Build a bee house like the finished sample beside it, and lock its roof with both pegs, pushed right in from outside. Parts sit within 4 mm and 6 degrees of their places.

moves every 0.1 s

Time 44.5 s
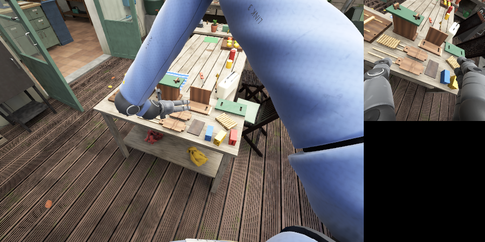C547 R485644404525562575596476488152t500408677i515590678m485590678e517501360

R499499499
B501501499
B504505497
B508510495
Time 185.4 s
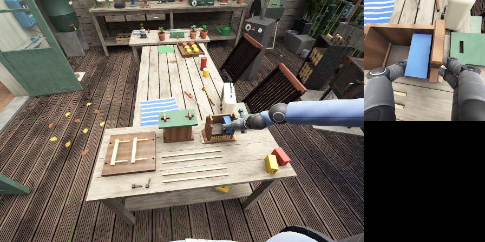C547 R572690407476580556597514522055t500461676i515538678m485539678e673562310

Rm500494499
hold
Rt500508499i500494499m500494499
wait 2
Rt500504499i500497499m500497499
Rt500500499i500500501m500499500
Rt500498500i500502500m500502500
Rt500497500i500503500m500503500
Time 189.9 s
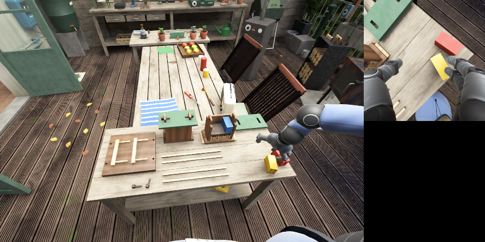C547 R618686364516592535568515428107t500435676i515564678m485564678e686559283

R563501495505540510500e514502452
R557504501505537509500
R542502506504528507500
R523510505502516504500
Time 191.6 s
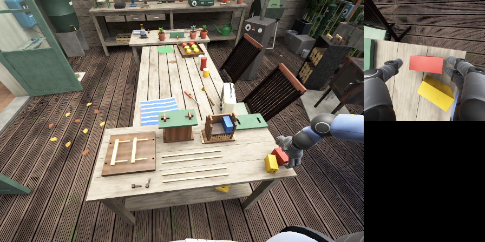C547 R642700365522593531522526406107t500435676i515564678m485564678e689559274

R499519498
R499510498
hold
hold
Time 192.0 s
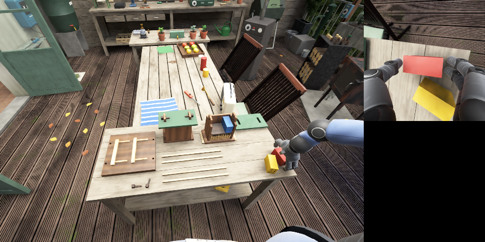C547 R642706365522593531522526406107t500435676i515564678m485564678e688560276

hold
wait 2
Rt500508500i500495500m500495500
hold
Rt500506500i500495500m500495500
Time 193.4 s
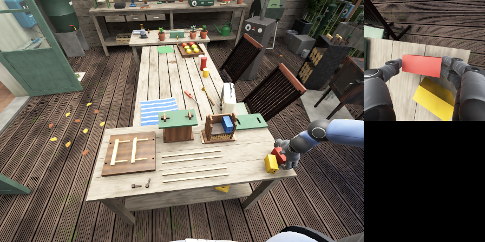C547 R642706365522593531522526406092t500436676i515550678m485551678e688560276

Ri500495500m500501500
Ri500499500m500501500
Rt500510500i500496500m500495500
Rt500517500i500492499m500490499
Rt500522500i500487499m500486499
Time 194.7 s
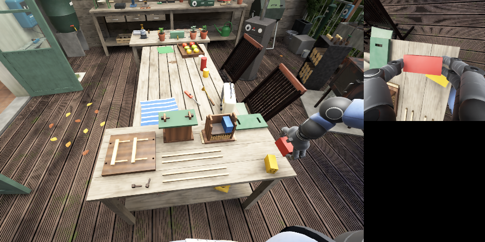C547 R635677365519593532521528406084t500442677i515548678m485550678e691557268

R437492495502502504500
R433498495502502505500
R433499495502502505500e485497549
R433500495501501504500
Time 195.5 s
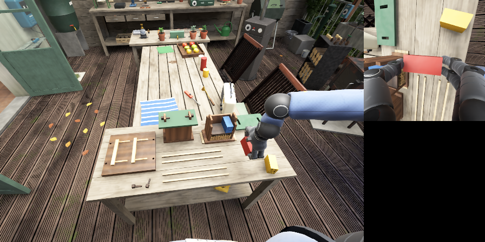C547 R585677365514593534513533406084t500442677i515548678m485550678e671557314

R460506518497502496500
R463505519497503495500
R463506523498503495500
R463507527498502495500
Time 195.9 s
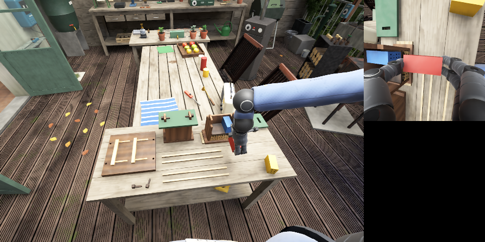C547 R570681373521593530512528405084t500442677i515548678m485550678e650558339

R468507526498501496500e455497538
R477504521e468488526
R488501513e484487513
R496499505
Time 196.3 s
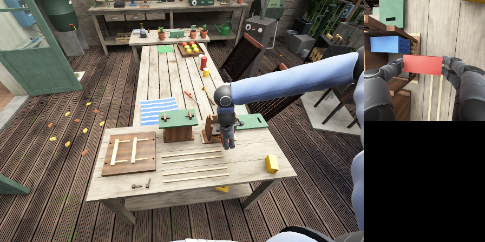C547 R561683382525593528512526404084t500442677i515548678m485550678e635554351

hold
hold
hold
hold
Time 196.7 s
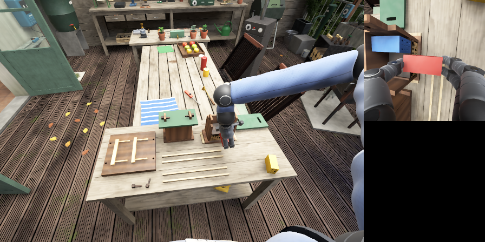C547 R561683383524593528512526404084t500442677i515548678m485550678e634554351

hold
hold
R497497506495500499500e492489506
R496495515489499498500e483478511
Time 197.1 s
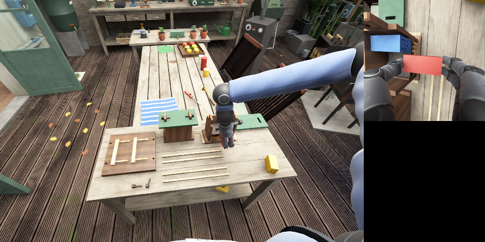C547 R560684385525594524512521403084t500442677i515548678m485550678e632553352

R494494523491499499500e478473513
R494497525496500500500e483477509
R497497524499500500500e488489506
R499496522e494496503
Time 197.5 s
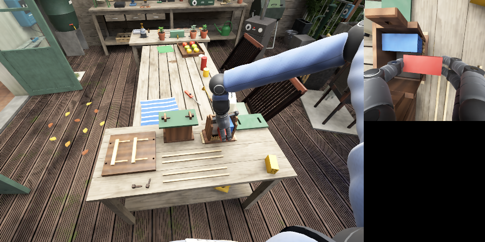C547 R559682395526595517513515402084t500442677i515548678m485550678e625543357

R501499517
R502499513
R500499508
R498501503
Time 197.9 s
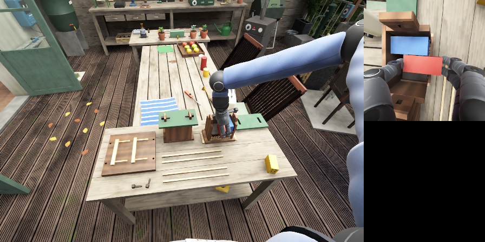C547 R559683400526595517513515402084t500442677i515548678m485550678e624543357

R498501500
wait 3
Rt500512500i500489499m500489499
Rt500504500i500496500m500496500
Rt500499500i500501500m500501500
Rt500498500i500502500m500502500
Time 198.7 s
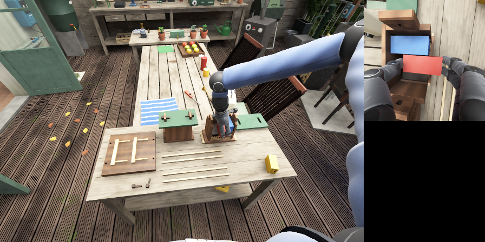C547 R559683400526595518513515402088t500440677i515550678m485551678e624543357

Rt500497500i500503500m500504500
Rt500496500i500504500m500504500
Rt500490500i500514500m500513500
Rt500494500m500511500
Rt500498500
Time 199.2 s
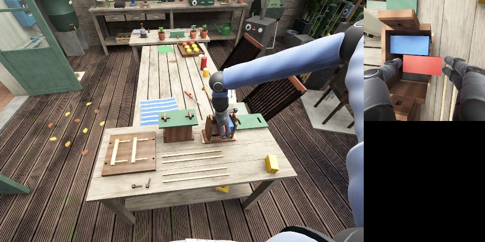C547 R559683400526595518513515402106t500432677i515561678m485561678e624543357

Rt500502500
Ri500501500
hold
R499498499501500501500
R500495498505499506500
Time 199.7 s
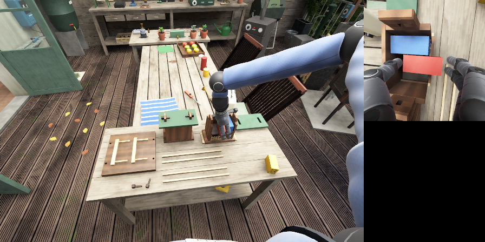C547 R559683400525595518513515402107t500434677i515564678m485564678e624543357

R502491497510497511500
R504489496513496514500
R503488497514496516500
R501489501514496515500
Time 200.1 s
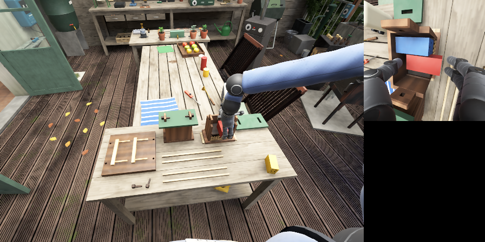C547 R560680400507594534513533406107t500434677i515564678m485564678e644545343

R500490505512497512500
R498494510507498508500
R497497515e508502492
R497499518
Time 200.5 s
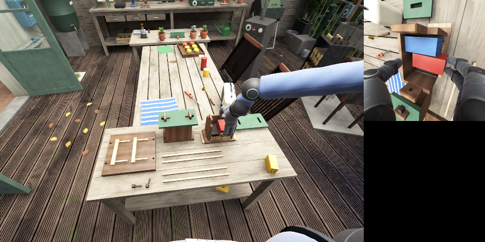C547 R559678404495590544511544411108t500434677i515564678m485564678e654548335

R497499516
R498499508
R499497502501500500500
hold
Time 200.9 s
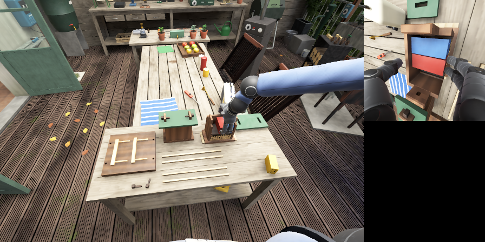C547 R559678409495590544511544411108t500434677i515564678m485564678e653548336

hold
hold
hold
R499499499
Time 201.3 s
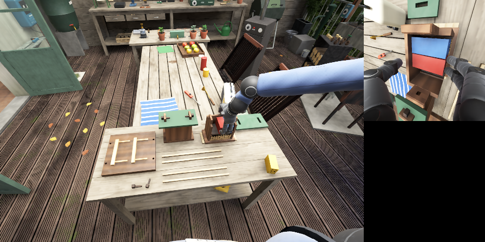C547 R559678409495590544511545411108t500434677i515564678m485564678e653548336

R499497497
R501491489
R503484479
R509483465499501499500
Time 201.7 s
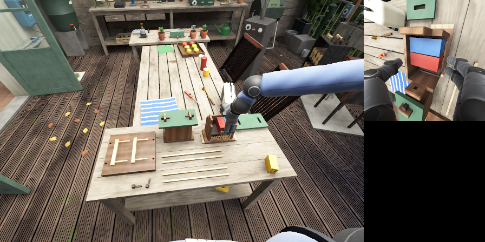C547 R560674403495589544511545411108t500434677i515564678m485564678e655547333

R515486454498502499500e520493478
R523494448498503498500
R530502448497504497500
R538508451496506496500
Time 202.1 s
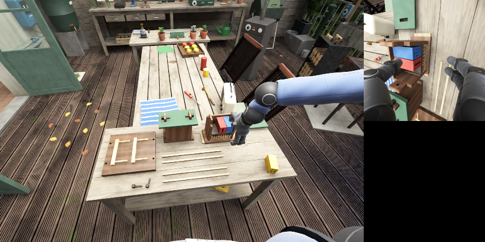C547 R571673383500591542508542409108t500434677i515564678m485564678e665546323

R543509457496507496500e526507464
R547510460497507496500e528507459
R549511462497507496500e528508455
R551511464497508497500e529510448
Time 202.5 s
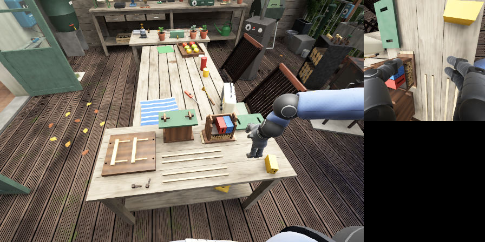C547 R591677367508592538500538407108t500434677i515564678m485564678e676549306

R551510468497508499500
R551510473497507501500
R551511479497506503500
R549512483497506505500
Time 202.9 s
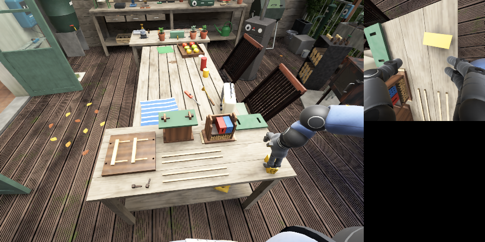C547 R612683357509594533490533406108t500434677i515564678m485564678e688555280

R546514486497506506500
R533516490498504504500
R517517495499502502500
R505513498
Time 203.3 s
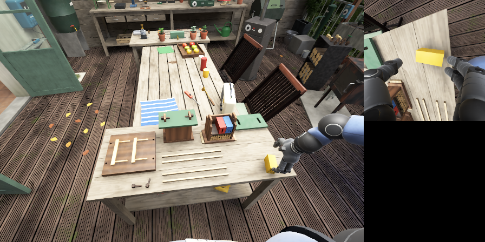C547 R624690354505595529484530406108t500434677i515564678m485564678e692558263

hold
R499499499
hold
hold
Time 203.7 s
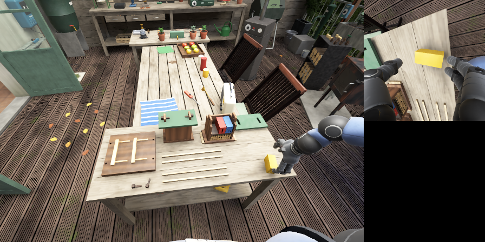C547 R624691353505595530484530406108t500434677i515564678m485564678e692558263

hold
hold
hold
R499509499
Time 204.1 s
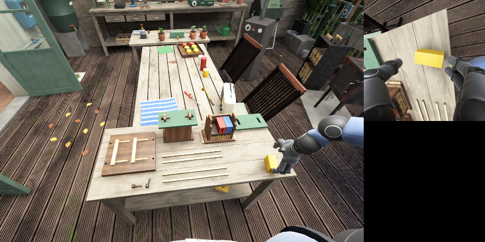C547 R624691354505595530484530406108t500434677i515564678m485564678e692558263

R499520499
R499526499
R499524500500500500500e497506510
R499522499e498508508
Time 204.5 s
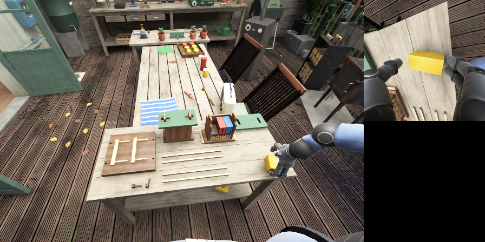C547 R624702354505596529484530406108t500434677i515564678m485564678e691559268

R499518498e498506507
R499510499e499503504
hold
hold
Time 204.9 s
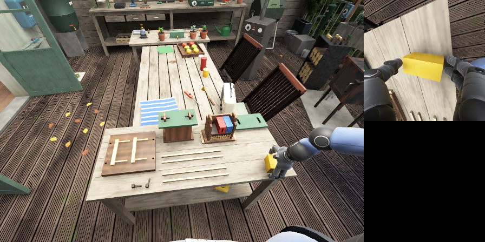C547 R624706353505595529484530406108t500434677i515564678m485564678e690561271

hold
hold
R499500499t500504500i500496500m500496500
Rt500505500m500495500
R499500499i500496500
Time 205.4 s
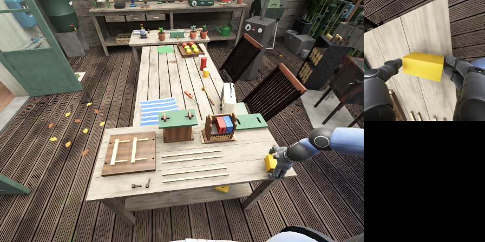C547 R624706353505595529484530406102t500437677i515562678m485562678e690561271

Rt500503500i500495500m500495500
Rm500495500
Rt500502500i500495500m500495500
Rt500503500i500495500m500495500
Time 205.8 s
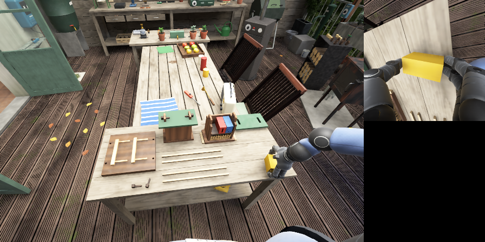C547 R624707353505595529484530406094t500440677i515556678m485556678e690561271

Ri500495500m500495500
Rt500498500i500500499m500501500
R499496499t500505500i500496500m500496500
R498485500t500513500i500492500m500491500
R494473501t500518499i500488500m500487499
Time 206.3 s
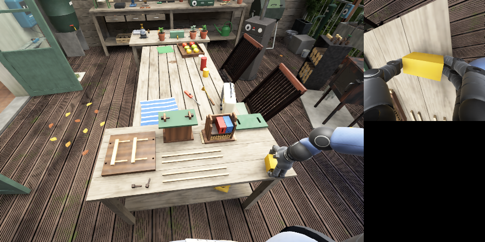C547 R624705354505595529484530406089t500443677i515554678m485554678e690561270

R480466505501498497500i500489499m500488499
R462466510503495494500t500516499i500485499m500484499
R447472517503493493500i500484499
R440479520502492494500t500517499
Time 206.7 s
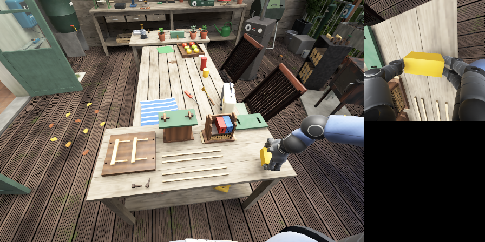C547 R611692358509594533491534406083t500445677i515551678m485551678e687560280

R438483521501491496500e474500568
R438483519500490499500e473498560
R439482519498490503500e473495550
R441482519497490505500e476494542
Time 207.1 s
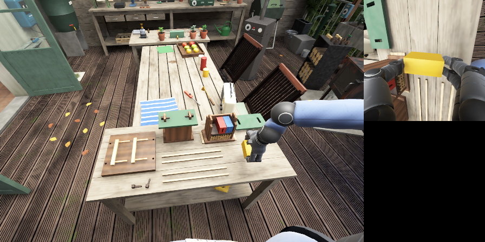C547 R586685366506594534504534406083t500445677i515551678m485551678e676559306

R447486521496492505500
R455491523496494505500
R468497522498496503500
R480501517
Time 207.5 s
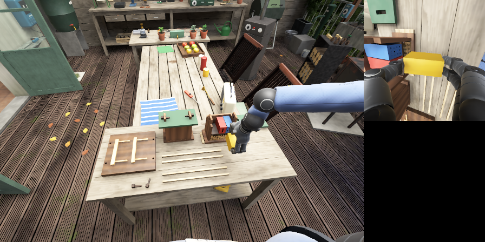C547 R568682375497596529511529405083t500445677i515551678m485551678e666557321

R491500509
R497498502
R499498499
hold
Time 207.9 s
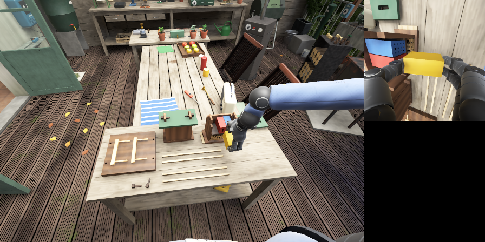C547 R565682378497595530512530405083t500445677i515551678m485551678e664558324

hold
hold
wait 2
R491496499496500500500
R481494499492500499500
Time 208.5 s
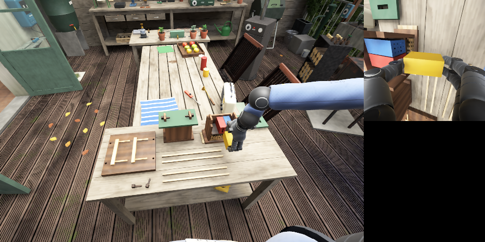C547 R564682378497596528512528405083t500445677i515551678m485551678e662558325

R473493501490500499500e473493530
R472494501490501499500e472492530
R474494504491501499500
R479495508492500499500
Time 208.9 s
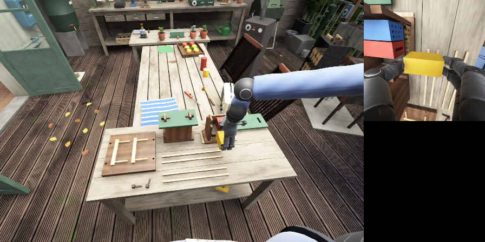C547 R554681379498599514511514402083t500445677i515551678m485551678e651555338

R486495516495500499500
R493497522
R496498525
R496499525
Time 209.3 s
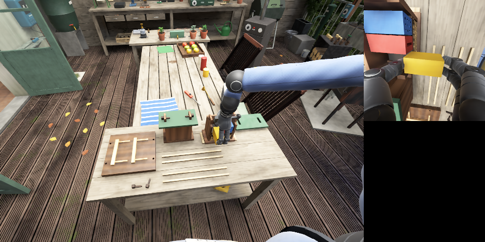C547 R550680387499600510511510401083t500445677i515551678m485551678e644555344

R497499523e492498507
R498498522
R499498519
R500500513
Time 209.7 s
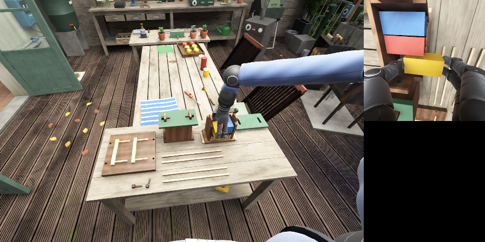C547 R550680397499600510511510401083t500445677i515551678m485551678e641553346

R500502507
R500504502
R499506499
R499506499
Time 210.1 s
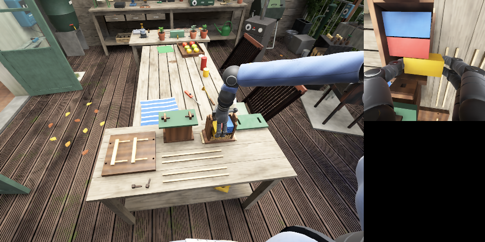C547 R550683399499600510511510401083t500445677i515551678m485551678e640555347

hold
R499500499
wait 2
Rt500513499i500490499m500489499
Rt500504500i500496500m500496500
Rt500499500i500501500m500501500
Rt500498500i500502500m500502500
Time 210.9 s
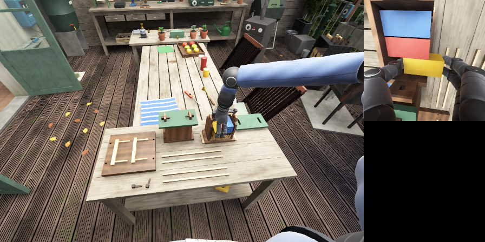C547 R550684399499600510511510401086t500444677i515552678m485552678e640556347

Rt500497500i500503500m500503500
Rt500496500i500504500m500504500
Rt500491500i500510500m500510500
Rt500494500
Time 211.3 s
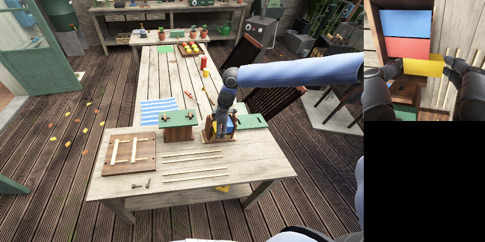C547 R550684399499600510511510401099t500437677i515559678m485559678e640556347

hold
hold
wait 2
R499498499501500500500
R499495498507500501500
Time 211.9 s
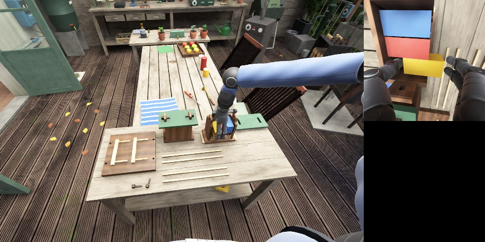C547 R550684399499599510511510401105t500436677i515563678m485563678e640556347

R499491497514500501500
R500488495519500502500
R499487496520500502500
R499489500517500502500e518503483
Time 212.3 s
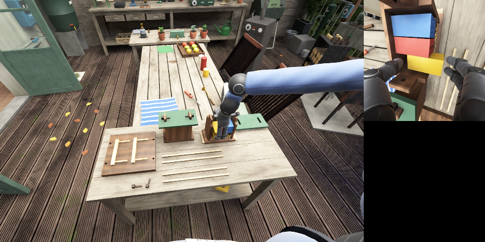C547 R550680399497594533511533406105t500436677i515563678m485563678e648557340

R498492506513500501500e513503490
R497496512508500501500
R496498514
R497499515
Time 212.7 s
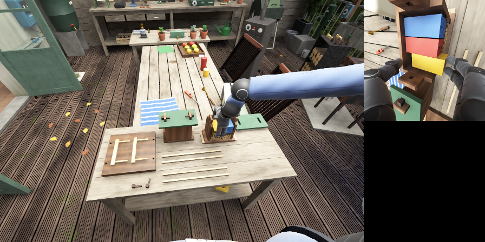C547 R549678404496589545510545411105t500436677i515563678m485563678e650558339

R497498514
R498498508
R499498502
hold
